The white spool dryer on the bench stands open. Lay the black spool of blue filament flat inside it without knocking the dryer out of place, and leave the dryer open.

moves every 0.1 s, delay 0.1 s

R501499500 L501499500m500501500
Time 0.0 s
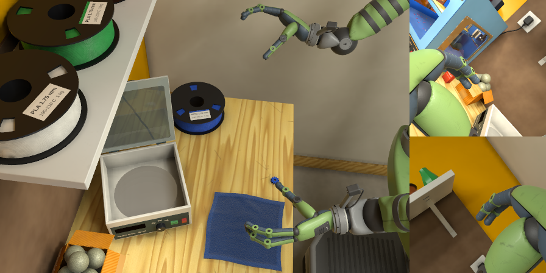C552 R538682480408515463460464585118t515472641i523610644m506610644e674632497 L538716365420522556558502581118t515527641i523390644m506390644e643633319

L500499503499501500500t500495502i500506500m500506500
L499500508497502501500t500490502i500511500m500511500
L496501517495504501500t500492503i500505501m500503500
L493501525492506502500t500498500i500501500m500501500
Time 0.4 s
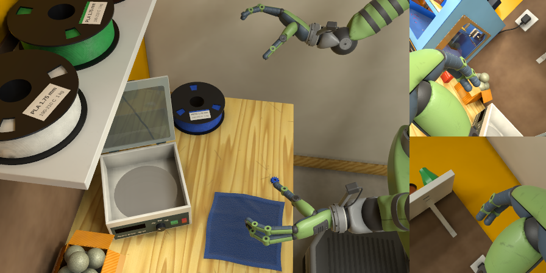C552 R538682480408515463460464585118t515472641i523610644m506610644e674632497 L537717367422524557560505580106t515519643i523398644m506398644e641633320

L490501533488509503500t500498499i500503500m500503500
L488502538486511504500t500490502i500508500m500506500
L487503541484513504500t500499500i500501500m500502500
L487504541484513503500t500497501i500502500m500502500
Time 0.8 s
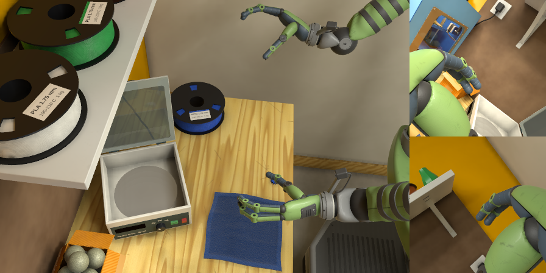C552 R538682480408515464460464585118t515472641i523610644m506610644e674632497 L533718381428531563569521569097t515514644i523402644m506401644e633635325

L488504540484513503500t500503498i500499499m501500500
L489504539484513504500m500501500
L489504538484513504500i500499500
L489504537484513504500
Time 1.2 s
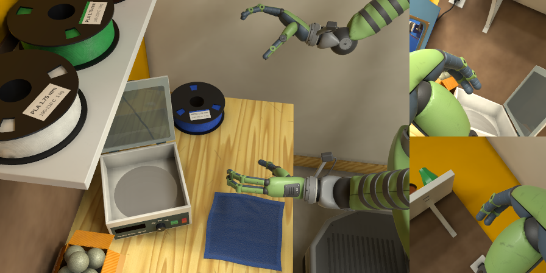C552 R538682480408515464460464585118t515472641i523610644m506610644e674632497 L528721397438542566578537550100t515516643i523402644m506401644e627637330

L489504536484513504500t500501500
L489504535484513504500
L489504535484513504500
L490505535484512503500
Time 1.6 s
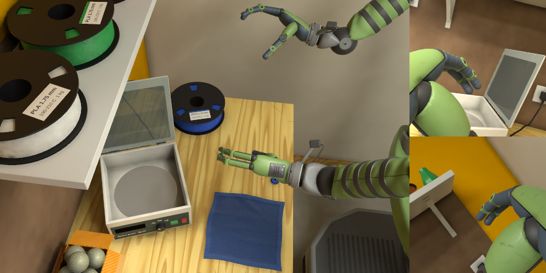C552 R538682480408515464460464585118t515472641i523610644m506610644e674632497 L524723411447554566583549527101t515517643i523401644m506401644e621639336

L490505535484513504500
L490506535484513504500
L490507535484513504500
L490506535484512503500
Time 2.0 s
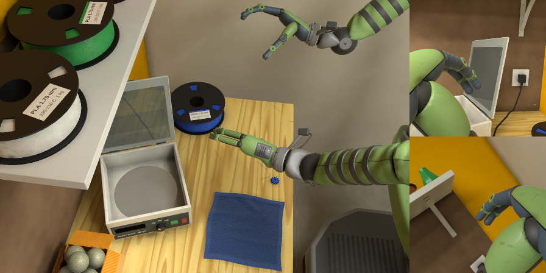C552 R538682480408515464460464585118t515472641i523610644m506610644e674632497 L520727424455565561583556501101t515517643i523401644m506401644e617641342

L490507535484512504500
L490507535484513504500
L490508536484513504500
L490508536484513504500
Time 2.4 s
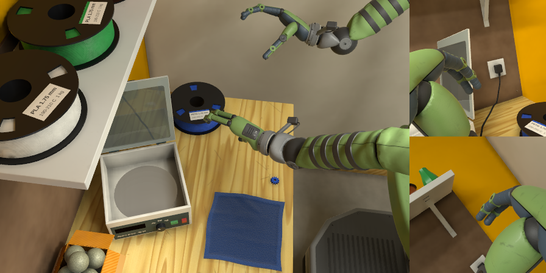C552 R538682480408515464460464585118t515472641i523610644m506610644e674632497 L517730436460574554579558478101t515517643i523401644m506401644e613644348

L490510537484513504500
L490511537484513504500
L490511539484512504500
L490512539484512504500
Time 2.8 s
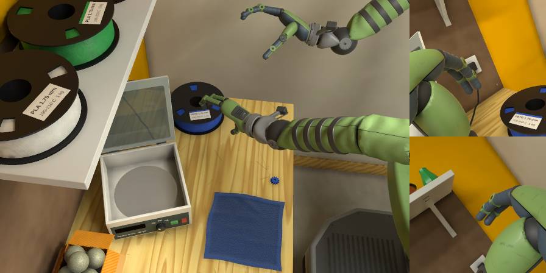C552 R538682480408515464460464585118t515472641i523610644m506610644e674632497 L512735452465584542569553450101t515517643i523401644m506401644e606650360

L490515540484512503500
L489517540484513503500
L489519540484513504500
L489521539485512504500
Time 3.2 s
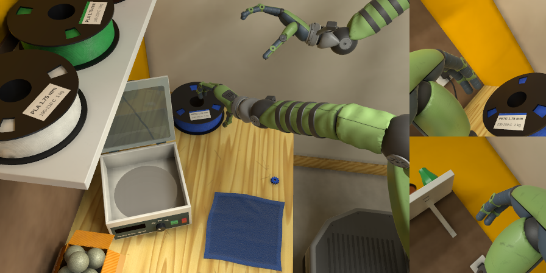C552 R538682480408515464460464585118t515472641i523610644m506610644e674632497 L508742466468590528556542429101t515517643i523401644m506401644e599660370

L491523536489509503500
L493524529
L495521520499502501500
L498516513
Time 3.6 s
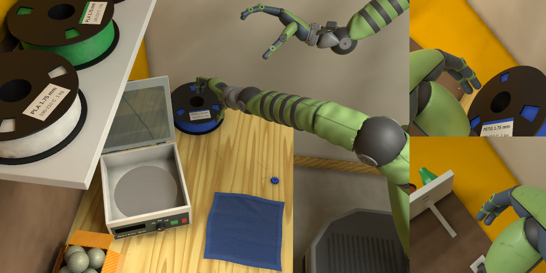C552 R538682480408515464460464585118t515472641i523610644m506610644e674632497 L505751477468592521549536421101t515517643i523401644m506401644e593670378

L499509506
hold
hold
L501499499
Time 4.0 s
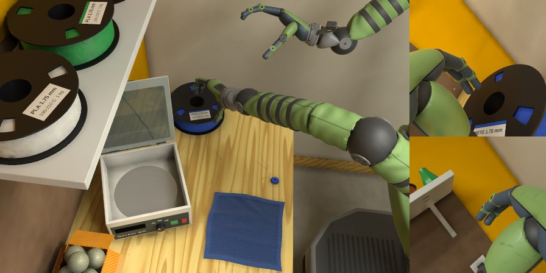C552 R538682480408515463460464585118t515472641i523610644m506610644e674632497 L504754480467592522549536421101t515517643i523401644m506401644e592675381

L501499499
hold
hold
L501498498
L502497498
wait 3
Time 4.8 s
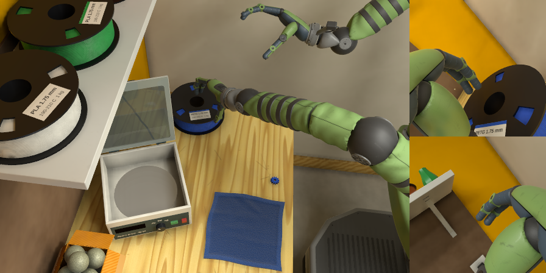C552 R538682480408515463460464585118t515472641i523610644m506610644e674632497 L505754480467592522549536421101t515517643i523401644m506401644e592674381

L501501499
L502504499
L502511499
L502518499
L502524499
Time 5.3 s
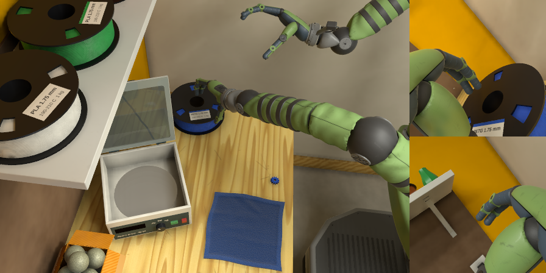C552 R538682480408515463460464585118t515472641i523610644m506610644e674632497 L505757480467592522549536421101t515517643i523401644m506401644e592676382

L502527499
L502526499
L501521499
L501516499
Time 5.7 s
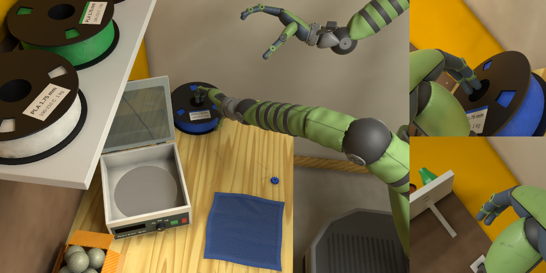C552 R538682480408515463460464585118t515472641i523610644m506610644e674632497 L505767480467592522549536421101t515517643i523401644m506401644e590680384

L500511499
L501506499
L501503499
L501501499
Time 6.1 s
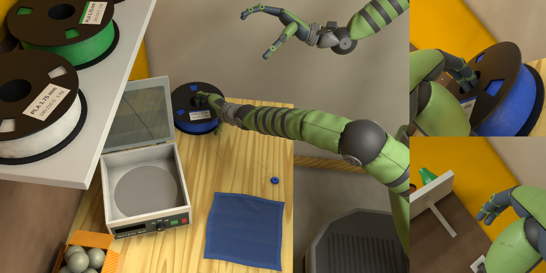C552 R538682480408515463460464585118t515472641i523610644m506610644e674632497 L505771480467592522549536421101t515517643i523401644m506401644e590682385

hold
hold
hold
Lt500497503i500505500m500505500
Lt500495501
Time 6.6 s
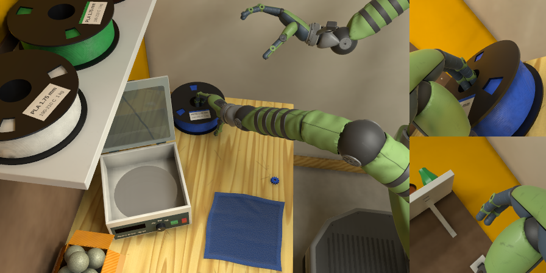C552 R538682480408515463460464585118t515472641i523610644m506610644e674632497 L505772480467592522549536421101t515517643i523401644m506401644e590682385

Lt500496501m500505500
Lt500501499i500498500m500505500
Lt500502500m500505500
Lt500498500m500499500
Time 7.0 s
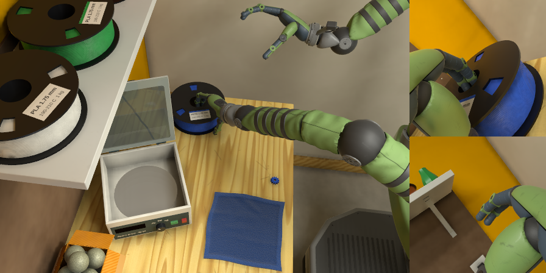C552 R538682480408515463460464585118t515472641i523610644m506610644e674632497 L505772480467592522549536421093t515514644i523404644m506406644e590682385

Lt500493499m500499500
hold
Lt500495499
Lt500497500
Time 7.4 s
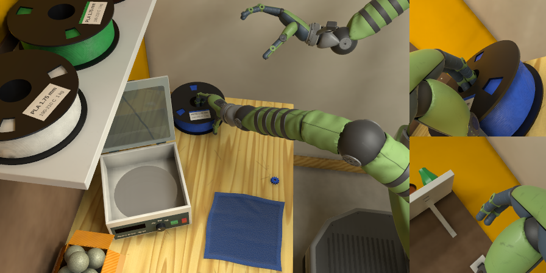C552 R538682480408515463460464585118t515472641i523610644m506610644e674632497 L505772480467592522549536421091t515510643i523402644m506406644e590682385

Lt500497500
Lt500496501
Lt500496501
Lt500495501i500504500m500503499
Lt500485504i499513500m500507499
Lt500473505i499521500m500512499
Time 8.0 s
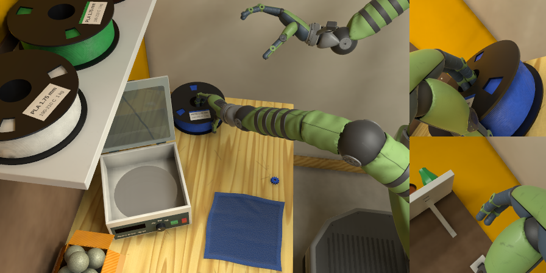C552 R538682480408515463460464585118t515472641i523610644m506610644e674632497 L505772480467592522549536421084t515504644i523405644m506406643e590682385

L501497499t501471504i499520499m500513498
L502493499t501475503
L503488499502499501500t501478502i499519499m499513498
L505482498504499503500i499520499
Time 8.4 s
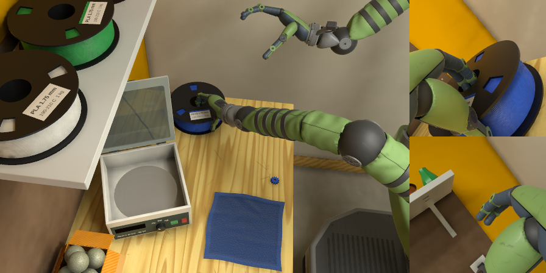C552 R538682480408515463460464585118t515472641i523610644m506610644e674632497 L505771480467592523548537421075t515497647i522406644m507407644e590682385

L509475495506499505500m499514498
L513467490507499505500
L520462485507499504500
L526456477505498503500e527456489
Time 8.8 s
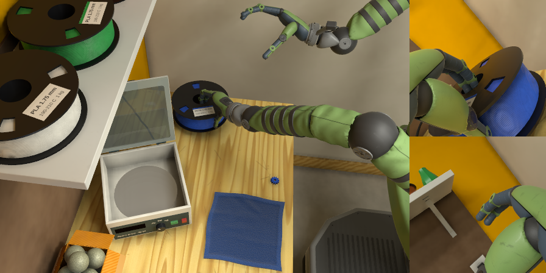C552 R538682481408515463460464585118t515472641i523610644m506610644e675632497 L508764478463589527548544424072t514496647i522408644m507409645e594674384

L530458469503497502500e532454487
L531461464502496502500e533456483
L528467458502496501500e529461477
L525470454502496501500e527465473
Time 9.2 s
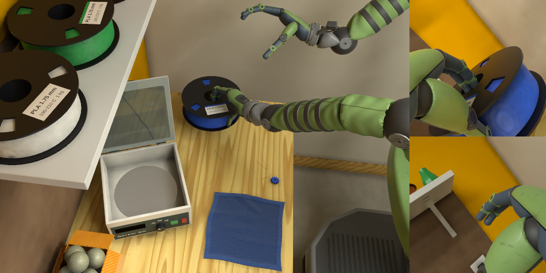C552 R538682480408515463460464585118t515472641i523610644m506610644e675632497 L520749465461588527551546427072t514496647i522408644m507409645e608654377

L521472451502495501500e524469469
L517475449501495502500
L512478446501495502500
L506480444501495502500
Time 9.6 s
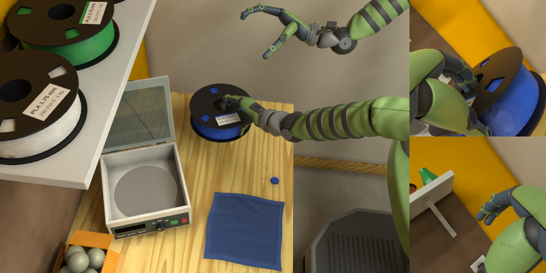C552 R538682480408515463460464585118t515472641i523610644m506610644e674631497 L527741446459588525555545430072t514496647i522408644m507409645e617643364

L500482444502495501500
L495484444502495501500
L489487445502495501500t501481502i501517499m498511498
L484489446502495502500
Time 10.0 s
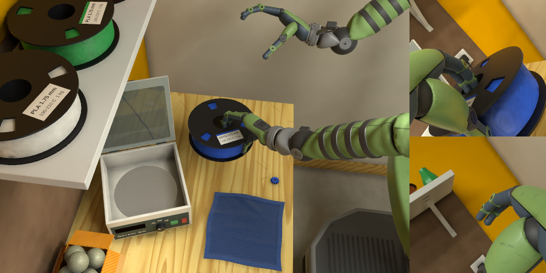C552 R538682480408515463460464585118t515472641i523610644m506610644e674631497 L525736425458588522560545434072t514496647i522408644m507409645e621638350

L478490449502494502500
L473491451501494502500
L467492456502495503500
L462494460503496503500
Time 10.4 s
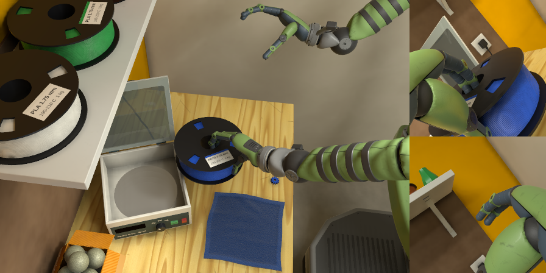C552 R538682480408515463460464585118t515472641i523610644m506610644e674631497 L514734406456588519564545438073t514497647i522409645m507410645e619640340

L457496466503496503500
L453497472502495503500
L451497479502495503500
L449498487502496503500t503481502m498509497
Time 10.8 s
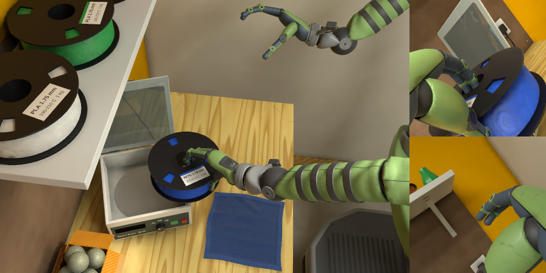C552 R538682480408515463460464585118t515472641i523610644m506610644e674631497 L496735395454587517567546442073t514497647i522409645m507410645e610647335

L450497494502497503500
L455497500502498503500
L462496504502498503500
L470496507
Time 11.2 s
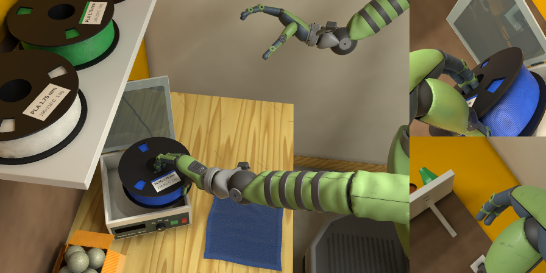C552 R537682480408516464460464585118t515472641i523610644m506610644e674631497 L478736394454587515570546445073t515497647i522409645m507410645e598658333

L478496508
L486495506
L492495503
hold
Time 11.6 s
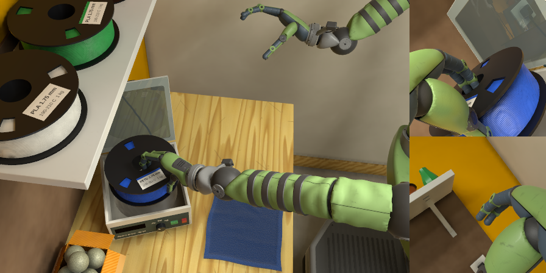C552 R538682480408516463460464585118t515472641i523610644m506610644e674631497 L471736396454587515570546445073t515497647i522409645m507410645e593664333

hold
hold
hold
Lt501482501
L501494500
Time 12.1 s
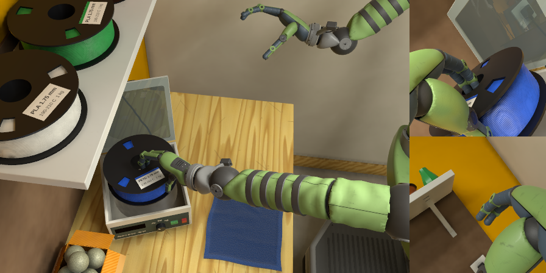C552 R538682480408515463460464585118t515472641i523610644m506610644e674631497 L471736396453587515570547445073t515498647i522409645m507410645e593664333

hold
L500494500
hold
hold
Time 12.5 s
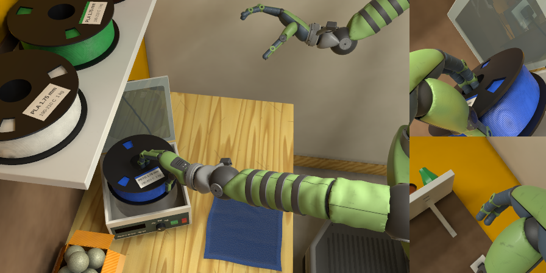C552 R538682480408515463460464585118t515472641i523610644m506610644e674631497 L471736397453587515569547445074t515498646i522409645m507410645e593664333

hold
L502495499503500503500
L502496499504501503500
L501498498505501503500
L501501497505501503500
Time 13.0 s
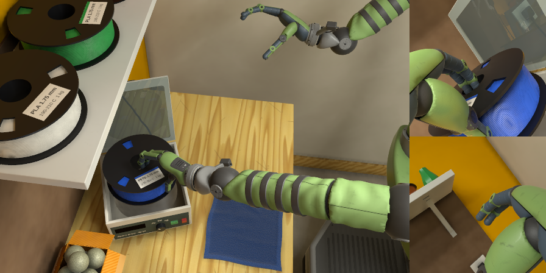C552 R538682480408515463460464585118t515472641i523610644m506610644e674631497 L471736397453586517569548446074t515499646i522409645m507410645e593665332

L501505498505501503500
L501510499
L501516499503500503500
L501520500e493506513
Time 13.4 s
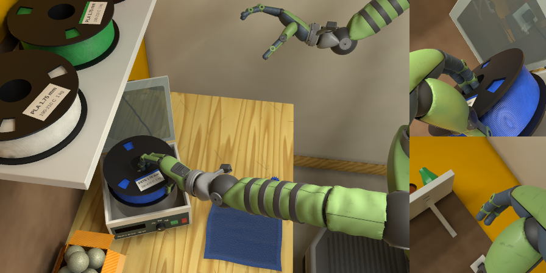C552 R538682480408515463460464585118t515472641i523610644m506610644e674631497 L470740396452585521568551447074t515499646i522409645m506410645e592666331

L502522500e492508513
L502524500t501482502i501516499e491510512
L502524499e491510511
L501521499e491511509
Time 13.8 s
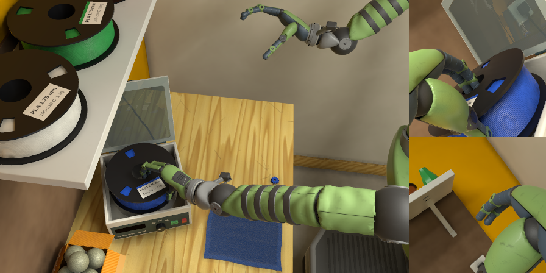C552 R538682480408516463460464585118t515472641i523610644m506610644e675632497 L470751396452585521568551447074t515499646i523409645m506410645e589670336

L502517500e492510507
L502513499e493509505
L502508499e495506503
L501505499e495506503
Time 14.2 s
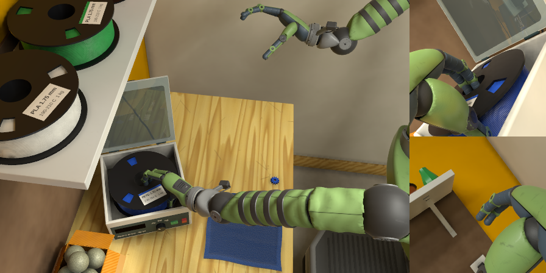C552 R538682480408515463460464585118t515472641i523610644m506610644e675632497 L470759396452585521568551448075t515499646i523409645m506410645e587673338

L501502500e496505502
Le498503501
L502498499
hold
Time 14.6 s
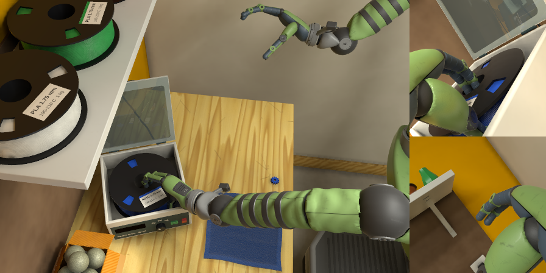C552 R538682480408515463460464585118t515472641i523610644m506610644e675631497 L470761396451585521568552448075t515499646i523408645m506410645e586673338

hold
L501500500499500499500t501491502i501508500m498505499
L501499500t500501500i500501500m500501500
Li500499500m500499500
L501498499t500502499i500499500m500498500
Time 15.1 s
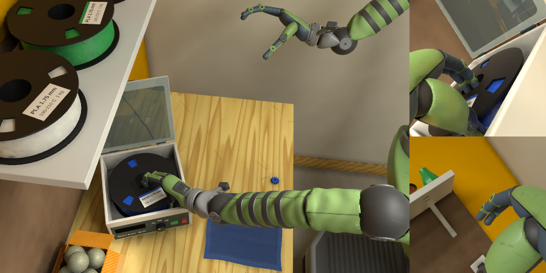C552 R538682480408515463460464585118t515472641i523610644m506610644e674632497 L470761396453586520569550447077t515500646i523407645m507409645e586674338

L501497499501500501500t500502500i500498500m500498500
L501496500t500502500i500498500m500497500
L501494500t500510500i500491499m500492499
L500492501t500517494i500490499m499492498
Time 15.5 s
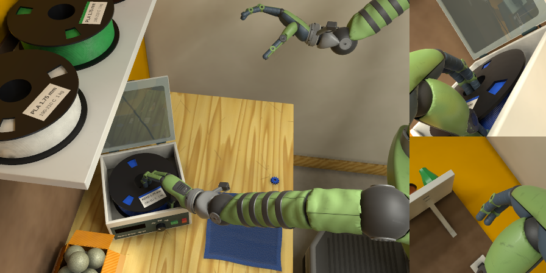C552 R538682480408515463460464585118t515472641i523610644m506610644e674632497 L470760396452585521568551448086t515505646i523403645m507404645e586673338

L499488501t500517494i501494499m499496498
L499484501t500507498i501500500
L500477500i500503500m500502500
L502471499t500499500i500504500
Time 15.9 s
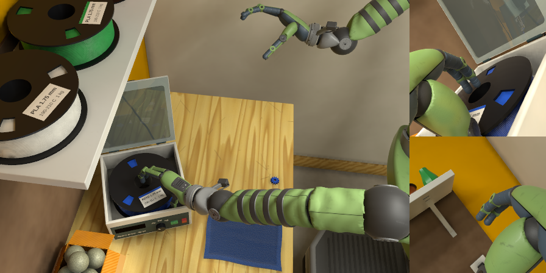C552 R538682480408515463460464585118t515472641i523610644m506610644e674632497 L470754397452585521568551448103t515517644i523398644m506400643e587672337

L503465499t500500498
L504462498
L506461498i500501500
L509461497
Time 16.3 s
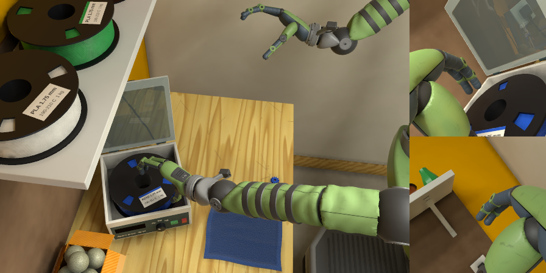C552 R538682480408515463460464585118t515472641i523610644m506610644e674632497 L470743396452585521568551448101t515517642i523401644m506401644e590668333

L518464496
L526467494
L534473492
L539478491
